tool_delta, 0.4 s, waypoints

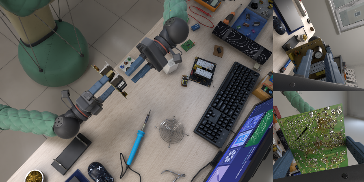R -41 762 354, 68 -29 67, -21 -96 -21, 108. L 36 703 357, -67 28 -68, -58 -78 25, 27. Base. Camera 1036, 6 92 39, 100 -7 0

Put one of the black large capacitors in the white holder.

R500501500500500500490 L499502532501500500500 B500500500
